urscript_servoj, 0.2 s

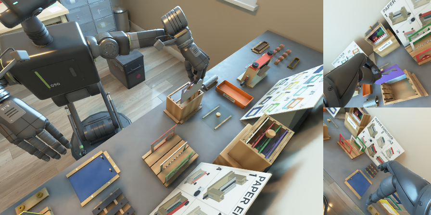R joints 128 33 -81 109 -87 80 -131, 450 -34 271, 0 0 -100, 85 52 0, 96, tips 15 -12 123, 21 106 124, 4 106 125, -13 107 122, -28 104 102. L joints 22 84 27 121 70 -100 39, 404 469 223, 6 10 -99, -93 -35 -9, 0, tips 15 -41 125, 16 -54 126, 6 -44 67, -10 -41 60, -22 -41 54. Torso joints 176. Base. Camera 761 134 675, -52 28 -80, 46 89 1
servoj([2.2371, 0.5846, -1.4121, 1.9060, -1.5157, 1.3933, -2.2803]) # right
rq_move(0) # right
set_thumb([0.015, -0.012, 0.123]) # right
set_index([0.021, 0.106, 0.124]) # right
set_middle([0.004, 0.106, 0.125]) # right
set_ring([-0.013, 0.107, 0.122]) # right
set_little([-0.028, 0.104, 0.102]) # right
servoj([0.3861, 1.4640, 0.4747, 2.1069, 1.2264, -1.7449, 0.6853]) # left
rq_move(255) # left
set_thumb([0.015, -0.041, 0.125]) # left
set_index([0.016, -0.054, 0.126]) # left
set_middle([0.006, -0.044, 0.067]) # left
set_ring([-0.010, -0.041, 0.060]) # left
set_little([-0.022, -0.041, 0.054]) # left
set_torso([0.176])
set_base([0.000, 0.000, 0.0000])

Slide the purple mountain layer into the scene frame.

servoj([0.3791, 1.4299, 0.4859, 2.1304, 1.1892, -1.7578, 0.6785]) # left
rq_move(254) # left
set_thumb([0.015, -0.047, 0.122]) # left
set_index([0.017, -0.047, 0.124]) # left
set_ring([-0.010, -0.041, 0.059]) # left
set_little([-0.021, -0.041, 0.054]) # left
set_base([0.000, 0.000, -0.0001])
